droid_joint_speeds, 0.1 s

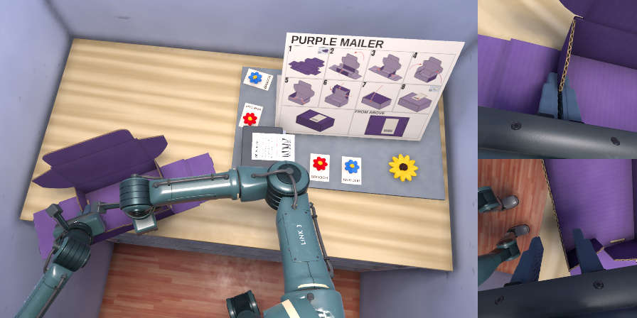R joints 67 22 -79 99 70 -86 -12, 427 -6 103, 3 17 -99, 100 -7 2, 40. L joints 34 34 -59 103 13 -69 57, 527 145 26, 64 -3 -77, -5 -100 0, 3. Torso joints 465. Base. Camera 193 -166 1026, 29 -12 -95, -40 -91 -1

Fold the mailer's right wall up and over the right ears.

[-0.45, 0.72, 0.20, 0.97, -0.65, 0.49, 1.35, 0.64, -0.01, 0.01, 0.00, 0.00, 0.00, 0.03, 0.00, 0.99, 0.004, 0.000, 0.000, 0.00]
